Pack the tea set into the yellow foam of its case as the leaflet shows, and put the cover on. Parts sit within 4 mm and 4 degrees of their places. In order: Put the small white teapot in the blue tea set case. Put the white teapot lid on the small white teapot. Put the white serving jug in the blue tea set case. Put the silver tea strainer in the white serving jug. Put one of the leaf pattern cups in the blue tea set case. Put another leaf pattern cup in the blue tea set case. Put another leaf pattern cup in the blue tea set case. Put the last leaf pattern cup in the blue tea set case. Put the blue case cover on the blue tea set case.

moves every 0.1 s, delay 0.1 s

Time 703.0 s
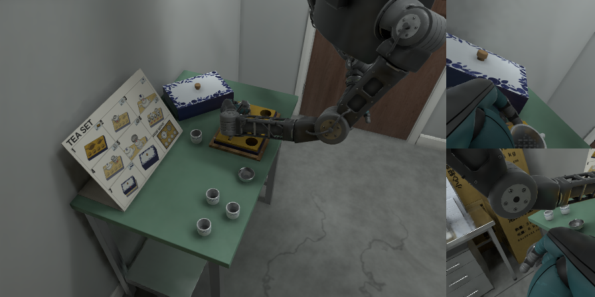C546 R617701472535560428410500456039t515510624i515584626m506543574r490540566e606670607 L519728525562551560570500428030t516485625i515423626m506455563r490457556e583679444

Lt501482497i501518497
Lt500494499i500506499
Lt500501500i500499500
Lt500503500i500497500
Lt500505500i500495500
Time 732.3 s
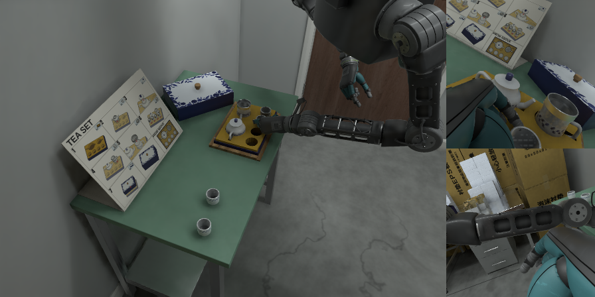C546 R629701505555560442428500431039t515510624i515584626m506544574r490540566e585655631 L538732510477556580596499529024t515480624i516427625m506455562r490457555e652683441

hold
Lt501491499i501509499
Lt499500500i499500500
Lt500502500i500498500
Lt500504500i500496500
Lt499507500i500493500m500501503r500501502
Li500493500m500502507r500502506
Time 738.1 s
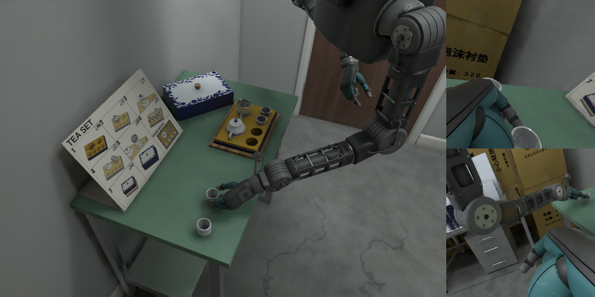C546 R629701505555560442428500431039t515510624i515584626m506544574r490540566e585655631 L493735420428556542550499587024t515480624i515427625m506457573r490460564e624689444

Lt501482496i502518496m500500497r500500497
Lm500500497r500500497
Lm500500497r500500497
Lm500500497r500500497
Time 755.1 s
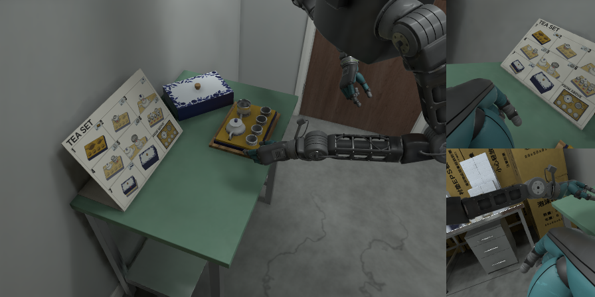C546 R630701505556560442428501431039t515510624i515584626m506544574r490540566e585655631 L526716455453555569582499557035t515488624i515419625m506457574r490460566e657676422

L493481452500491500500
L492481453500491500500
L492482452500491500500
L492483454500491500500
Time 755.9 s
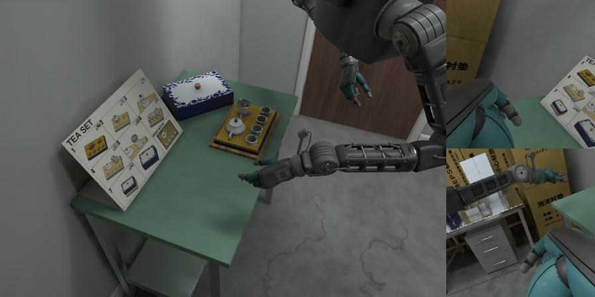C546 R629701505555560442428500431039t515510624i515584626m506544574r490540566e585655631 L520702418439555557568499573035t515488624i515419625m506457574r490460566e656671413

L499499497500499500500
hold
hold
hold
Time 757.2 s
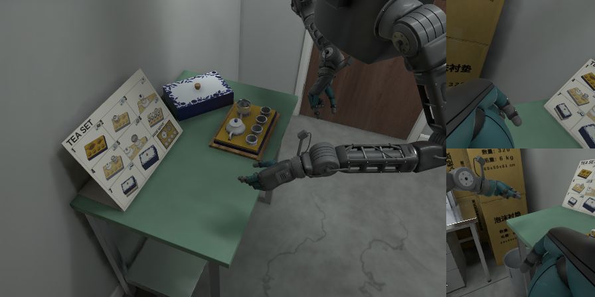C546 R589710494521574436411488456039t515510624i515584626m506544574r490540566e586663624 L519702417438555556567499574035t515488624i515419625m506457574r490460566e656671413

R373493509508534514500e497524473
R374485521508537512500e497524471
R380479535507539508500
R390473546506540505500
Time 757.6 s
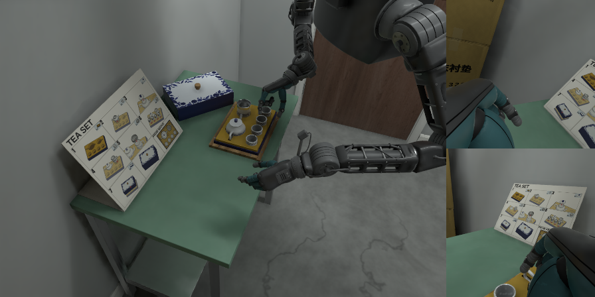C546 R537709497479581445404473497039t515510624i515584626m506544574r490540566e584672615 L519702417438555556567499574035t515488624i515419625m506457574r490460566e656671413

R404471556505539501500
R420471562503538498500
R437473565501537495500
R453476564499535493500e489516467
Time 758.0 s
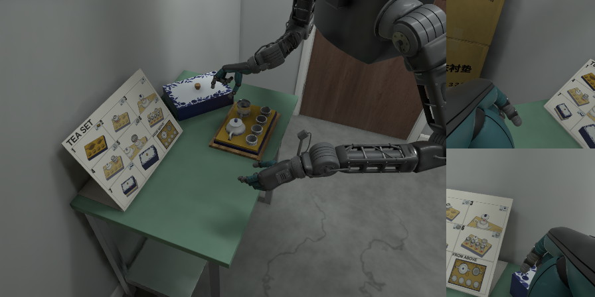C546 R495698518454583469416470545039t515510624i515584626m506544574r490540566e582680602 L519702417438555556567500574035t515488624i515419625m506457574r490460566e656671413

R467481560497532490500e488513470
R479485554495528489500e489510472
R489489547494524489500e492508473
R496493538494520490500
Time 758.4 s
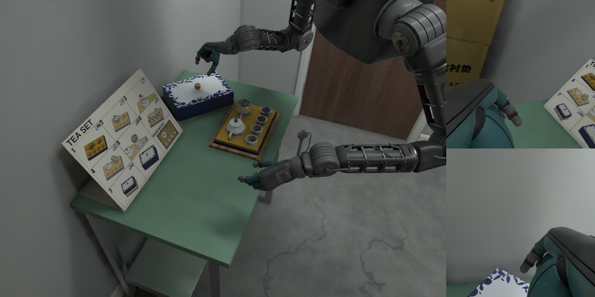C546 R480690543455588486440482578039t515510624i515584626m506544574r490540566e578685590 L519702417438555556567500574035t515488624i515419625m506457574r490460566e656671413

R500495530494516491500
R502497523495513492500
R503498517496509494500
R503499510497506496500
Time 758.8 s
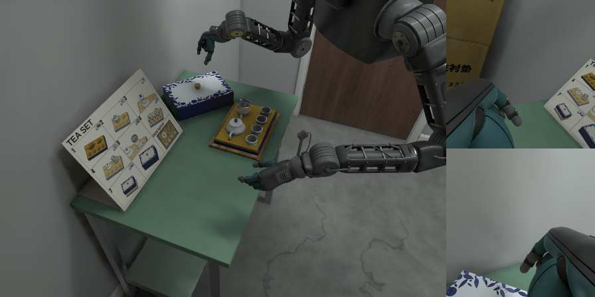C546 R479688556464592488459496591039t515510624i515584626m506544574r490540566e575688582 L519702417438555556567499574035t515488624i515419625m506457574r490460566e656671413

hold
R500500501500501499500
hold
hold
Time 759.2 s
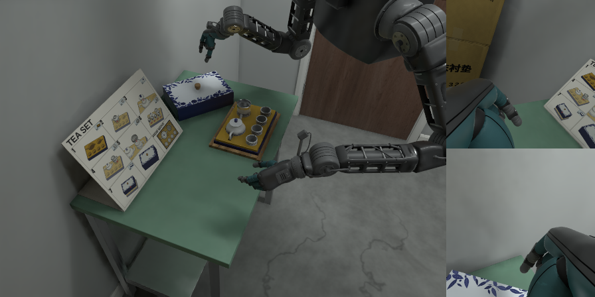C546 R480687558467593487464500593039t515510624i515584626m506544574r490540566e575688580 L519702417438555556567499574035t515488624i515419625m506457574r490460566e656671413

R500502500t500501500
R500511499t500505500i500496500
R499522499
R497534498500500501500t500505500i500495500e509496517
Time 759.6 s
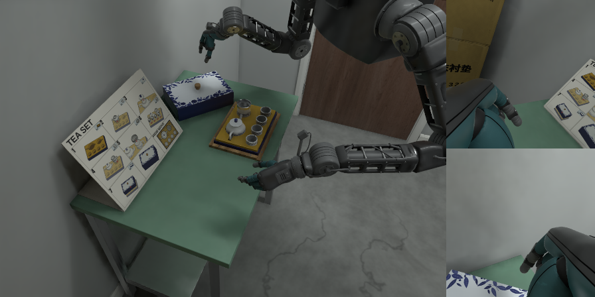C546 R480689558467594487464500593038t515511624i515583626m506544574r490540566e575688580 L519702417438555556567499574035t515488624i515419625m506457574r490460566e656671413

R495540498t500500501i500499500e503494527
R495535499t500505500i500494500m500500499r500500499e501495521
R496525499t500501500i500498500m500500501r500500501e502498507
R498513497t500504499i500495499m500500499r501500500
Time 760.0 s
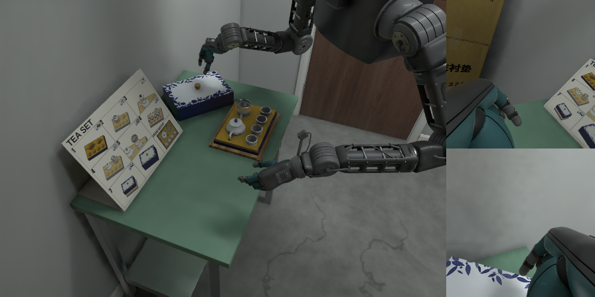C546 R478703558466593488464499593031t515515625i515579626m506544574r490540566e577686587 L519702417438555556567499574035t515488624i515419625m506457574r490460566e656671413

R499505499t500499500i500501500m500500501r500500501
hold
hold
R497508498
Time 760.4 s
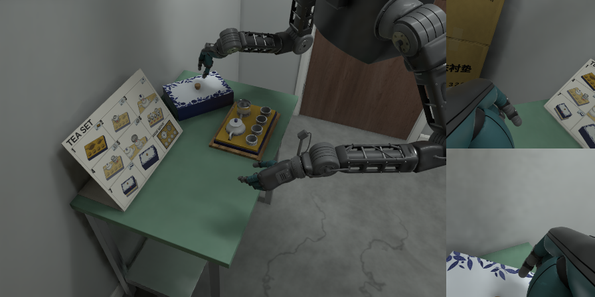C546 R477707557466593487464500593028t515517624i515577626m506543574r490540566e578686587 L519702417438555556567499574035t515488624i515419625m506457574r490460566e656671413

R494516497t500505500i500495500
R491523496
R490525497t500505500i500494500
R491523497i500496499
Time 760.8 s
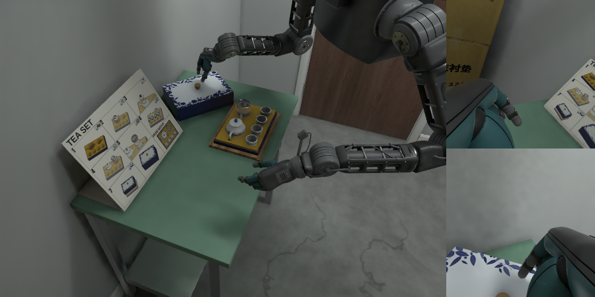C546 R475712556466593487464500593024t515520624i515574626m506543575r490540566e577687586 L519702417438555556567499574035t515488624i515419625m506457574r490460566e656671413

R494519498t501512498i501487497m500500498r500500498
R496514498t500504499i500495499m500500499r500500499e497500502
R497510499t501511498i501489498m500500497r500500498e497500503
R498505499499499500500t499495501i499506502m500500501r500500501e499500501
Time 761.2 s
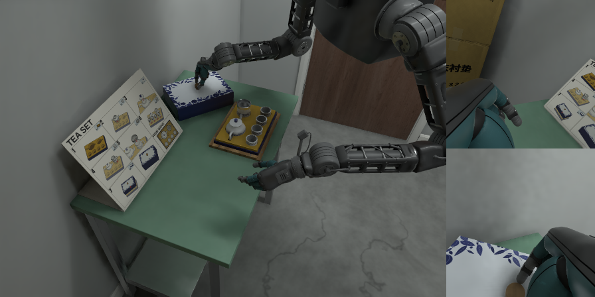C546 R472721555466593487464499593011t516528623i516565624m506543573r490540565e576687585 L519702417438555556567499574035t515488624i515419625m506457574r490460566e656671413

R499502499t499495501i499507501
Rt499494501i499508501
Rt500504500i500496500
Ri500495500
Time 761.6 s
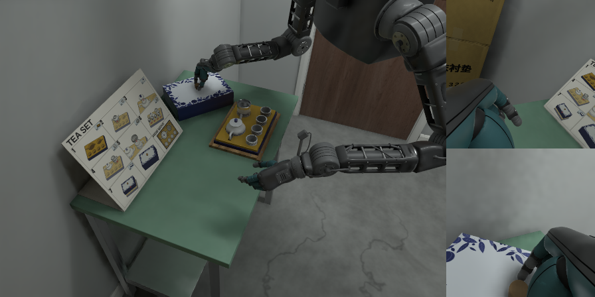C546 R472722555466593486463500593019t515523624i515571625m506543574r490540566e576687585 L519702417438555556567499574035t515488624i515419625m506457574r490460566e656671413

Rt500506500i500494500
Rt500504500i500494500
Rt500499500
Rt501510497i502489497m500500499r500500499
Rt502522493i504479492m500500497r500500497
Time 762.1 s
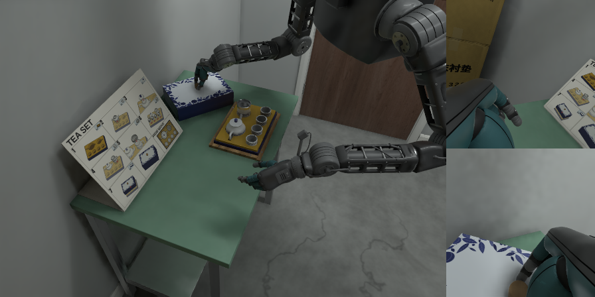C546 R472722555466593486463500593012t515527625i515565626m506543574r490540566e576687585 L519702417438555556567499574035t515488624i515419625m506457574r490460566e656671413

Rt503532487i505472487
Rm500500497r500500497
Rt503531487i504472487m500500497r500500497
Rm500500497
Rt504530488m500500497r500500497
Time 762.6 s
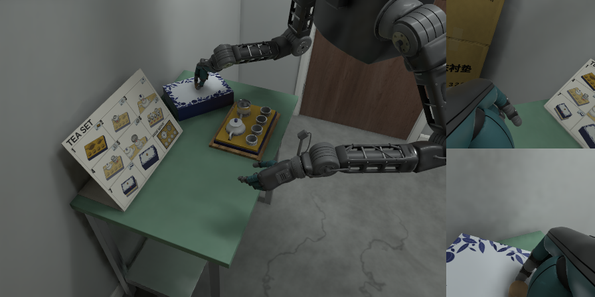C546 R472722555466593486463500593009t515530624i516563625m506544570r490540562e576687585 L519702417438555556567499574035t515488624i515419625m506457574r490460566e656671413

hold
R500498500i505471487m500500497r500501497
R500492500500497500500
R501484500500494501500m500500497r500501498
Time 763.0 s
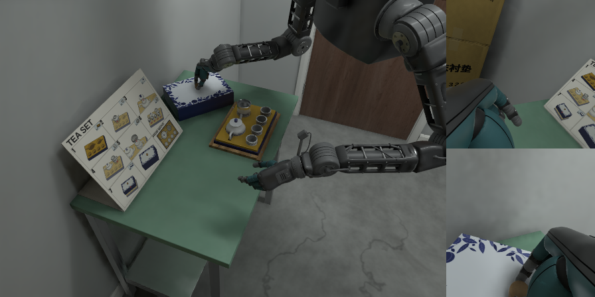C546 R472722555466593486463500593009t515530624i516563625m506544567r490541559e576687585 L519702417438555556567499574035t515488624i515419625m506457574r490460566e656671413

R501481499500488501500
R502482499501483500500
R503483498501480500500m500501499r500501499e503490530
R504484497500479500500e503488531
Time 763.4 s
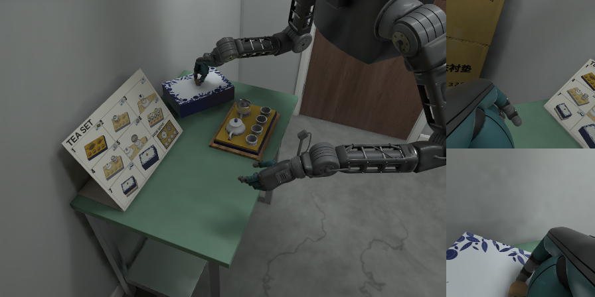C546 R472716554469593482449500586009t516530624i515563625m507544564r490542557e577685591 L520702417438555556567499574035t515488624i515419625m506457574r490460566e656671413

R504485496500479500500e503487530
R505485496500480500500e502486529
R505485495500480500500
R505486494500479500500
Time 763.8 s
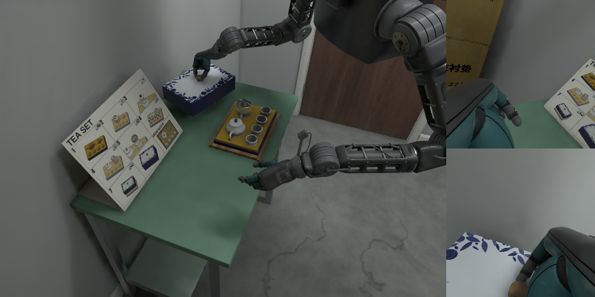C546 R475710553475593474426499568009t516530624i515563625m507545563r490543556e578680603 L520702417438555556567499574035t515488624i515419625m506457574r490460566e656671413

R506487494500479500500
R507487494500480500500
R507488493500480500500e496480527
R506488492499480500500e493478527
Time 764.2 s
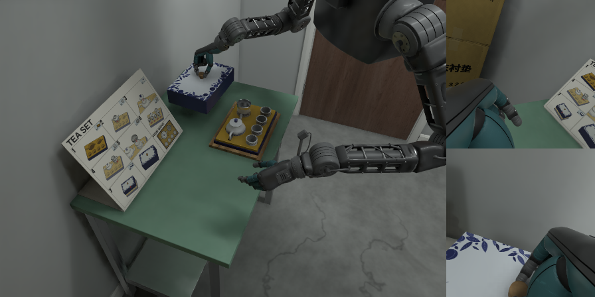C546 R478705550484594468410500543009t516530624i515563625m507545563r490543556e577674614 L520702417438555556567499574035t515488624i515419625m506457574r490460566e656671413

R507488492499480500500e492478526
R507489492500479500500
R508490492500479500500
R507490492500480500500
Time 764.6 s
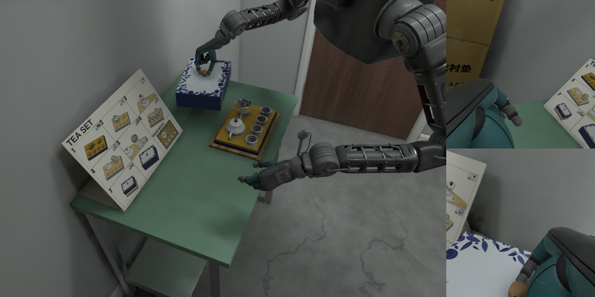C546 R482701547494594465401500516009t516530624i515563625m507545563r490543556e574665624 L520702417438555556567499574035t515488624i515419625m506457574r490460566e656671413

R508490491500480500500
R508490490500480500500
R508491490500479500500e482473518
R508492490500480500500e480472516
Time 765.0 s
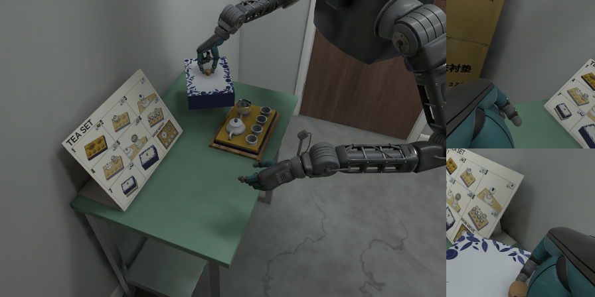C546 R486697543505594465401500487009t516530624i515563625m507545563r490543556e568655632 L520702417438555556567499574035t515488624i515419625m506457574r490460566e656671413

R508492490500480500500
R509492490500480500500
R509492490500479500500
R509493489500479500500
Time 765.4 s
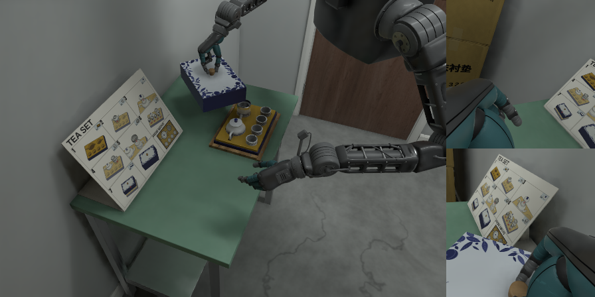C546 R490694539515594468409500459009t516530624i515563625m507545563r490543556e560644637 L519702417438555556567499574035t515488624i515419625m506457574r490460566e656671413

R509493489500480500500
R509493488500480500500
R509494488500480500500
R509494488500480500500
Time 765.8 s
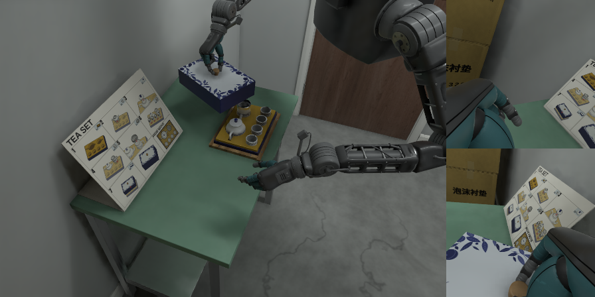C546 R494692535523594474425501434009t516530624i515563625m507545563r490543556e550634639 L520702417438555556567499574035t515488624i515419625m506457574r490460566e656671413

R510494488500480500500
R510495489500480499500e480496493
R510496489500480499500e488515490
R511496487500479500500e492528488
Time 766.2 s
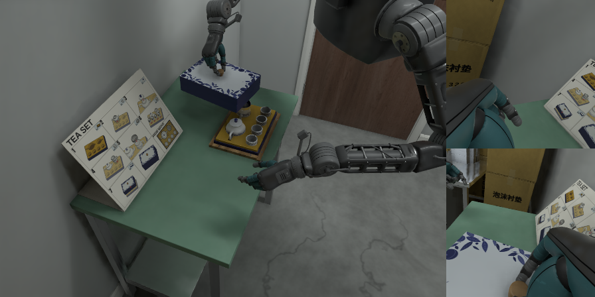C546 R499690531530594482446501416009t516530624i515563625m507545563r490543556e540627638 L519702417438555556567499574035t515488624i515419625m506457574r490460566e656671413

R512496487500479500500e492530485
R512496488500479500500t502531487
R511497489500480500500
R511498488500480500500
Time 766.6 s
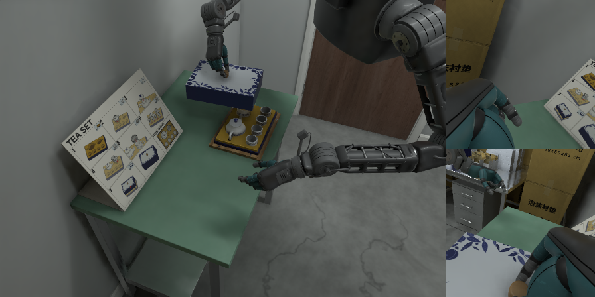C546 R503688527534594492474501404009t516530624i515563625m507545563r490543556e537639632 L519702417438555556567499574035t515488624i515419625m506457574r490460566e656671413

R511498488501480499500
R512498488501480499500
R512498488500480500500
R512499488500480500500
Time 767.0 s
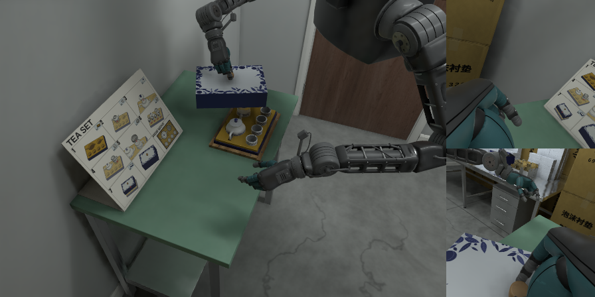C546 R508687523535593502502502400009t515530624i515563625m507545563r490543556e531648624 L519702417438555556567499574035t515488624i515419625m506457574r490460566e656671413

R512499488500480500500
R512500487500480500500
R512501487500479500500
R512502488501479500500
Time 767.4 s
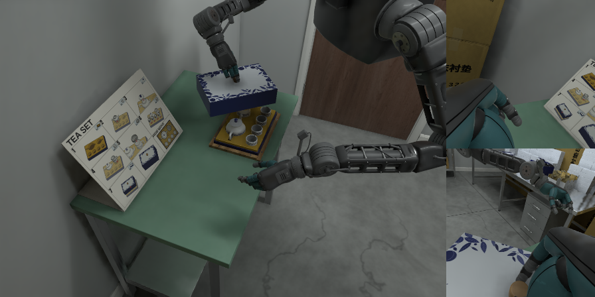C546 R513687518533594512531501405009t515530624i515563625m507545563r490543556e526654614 L519702417438555556567499574035t515488624i515419625m506457574r490460566e656671413

R512502488501480500500
R512504489500480499500
R512505489500480499500
R512507489500480500500
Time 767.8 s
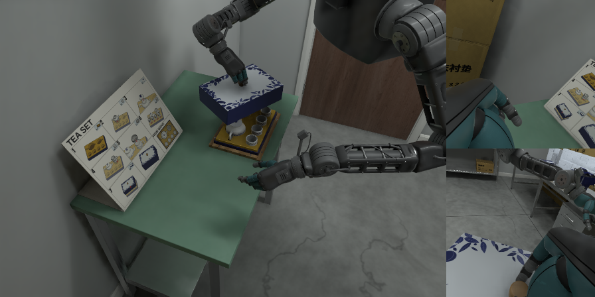C546 R518689514529593522557502418009t515530624i515563625m507545563r490543556e521659602 L519702417438555556567499574035t515488624i515419625m506457574r490460566e656671413

R511508490500480500500
R510510491500480500500e489502476
R507513492500480500500e487497479
R506516494500480500500e486493482
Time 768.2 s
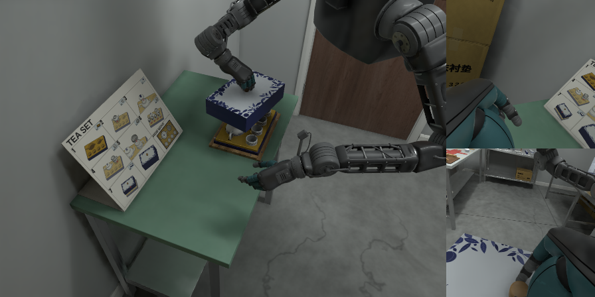C546 R522692510522593529578501437009t515530624i515563625m507545563r490543556e517662592 L520702417438555556567499574035t515488624i515419625m506457574r490460566e656671413

R504523497500485500500e489493488
R502529499500492500500
R500529500500497500500
R500524500
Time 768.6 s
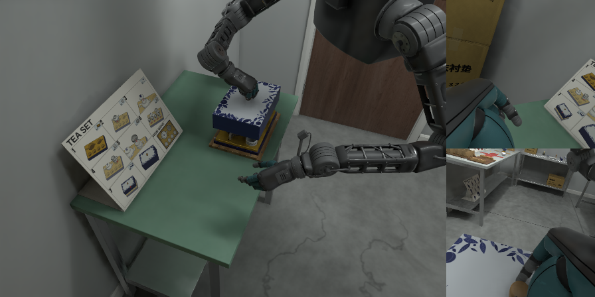C546 R523701509515593534589501455009t514530624i515563625m507545563r490543556e513660587 L519702417438555556567499574035t515488624i515419625m506457574r490460566e656671413

R500520500500500501500
R500518500
R500511500
hold
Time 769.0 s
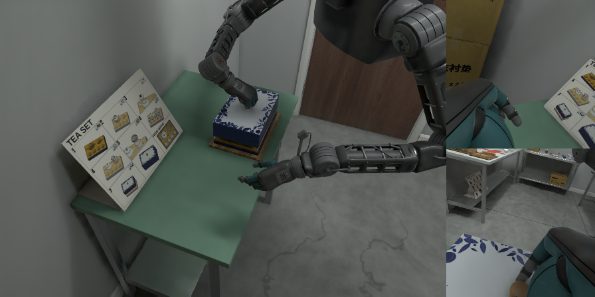C546 R523711509515593534590502456009t514530624i515563625m507545563r490543556e515662586 L519702417438555556567499574035t515488624i515419625m506457574r490460566e656671413

hold
Rt505530487
R500500500
R500503501
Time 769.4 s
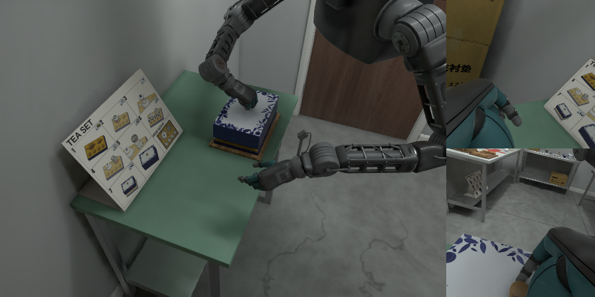C546 R523712509515593534590502456009t514530624i515563625m507545563r490543556e515662586 L519702417438555556567499574035t515488624i515419625m506457574r490460566e656671413

R500506501
R500508501
R500509500
R500508500
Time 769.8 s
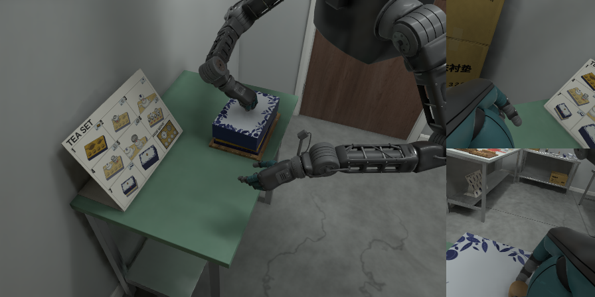C546 R524714510515593534590502456009t516530624i515563625m507545563r490543556e516663586 L519702417438555556567499574035t515488624i515419625m506457574r490460566e656671413

R500507500
hold
R501502500
hold
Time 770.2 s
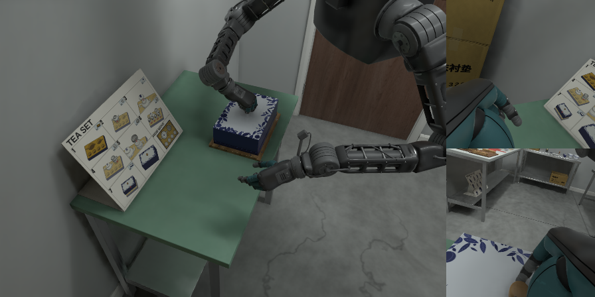C546 R524716510515593534590502456009t515530624i515563625m507545563r490543556e516663585 L520702417438555556567499574035t515488624i515419625m506457574r490460566e656671413

hold
R500500500t503524492i504478492
Rt501508498i501492498
Rt500499500i500501500
Rt500497500i500503500
